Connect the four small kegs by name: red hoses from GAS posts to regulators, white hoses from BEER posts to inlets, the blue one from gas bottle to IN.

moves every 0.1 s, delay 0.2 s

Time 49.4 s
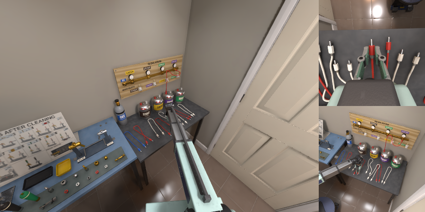C538 R535704422522594474422501437015e525648413 E496538

R499494502500497501500
R498486505501492501500
R495473511502484501500
R493462515503477500500
R491450520503470499500
R489442523503465498500
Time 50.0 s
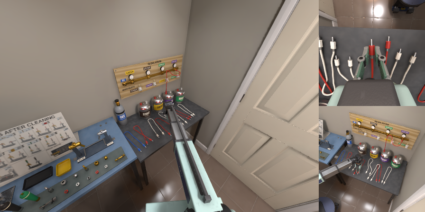C538 R534699424523595477428500431015e524644413 E496538

R488436526503462497500
R488434527503461496500
R488432528502462494500
R488430529501463493500
R487428531500464491500
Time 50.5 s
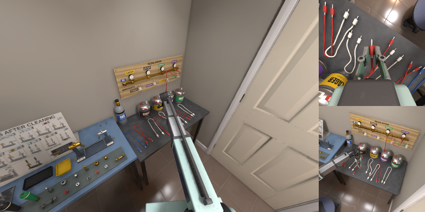C538 R529674434533594496472506404015e515622412 E496538

R487426532500465490500
R488426532499465489500
R488425532499466488500
R488426532498467486500
R488426532498468485500
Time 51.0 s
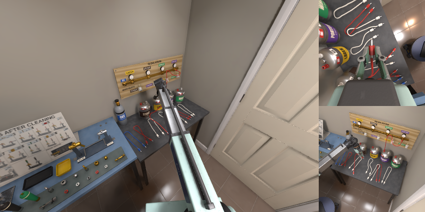C538 R524642448541589517527506404015e506596414 E496538

R490431531497468483500
R493437530497468482500
R501451528497468480500
R509465526496468479500
R518481523496469477500
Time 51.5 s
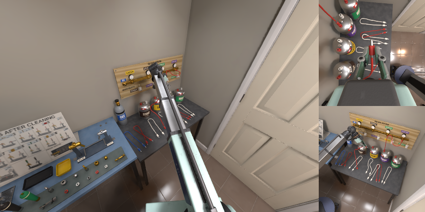C538 R519610462548580536570491429015e498573418 E496538

R524493522495469475500
R527500520495470473500
R528502520495471472500
R528501519495473471500
R529501519495475470500
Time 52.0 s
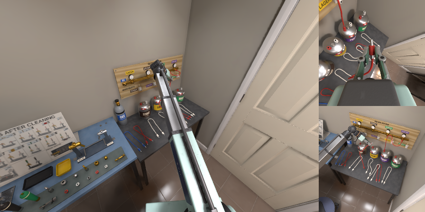C538 R527601472552565555586458469015e503573418 E496538

R528502520495476468500
R528502520495477467500
R526502521495479467500
R521504523495482469500
R510506529496486474500
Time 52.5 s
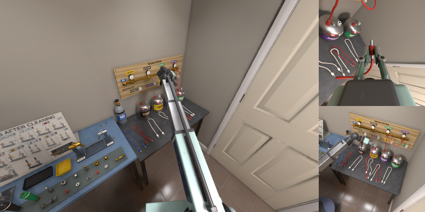C538 R539602481553545572562422504015e514583417 E496538

R497509536497489480500
R482513544498493487500
R470516550499497493500
R462518553
R459517552
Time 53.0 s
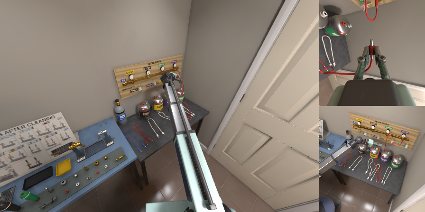C538 R542605495551531581527406519015e517593425 E496538

R463514547
R467510542
R473505534
R480503526
R486501518
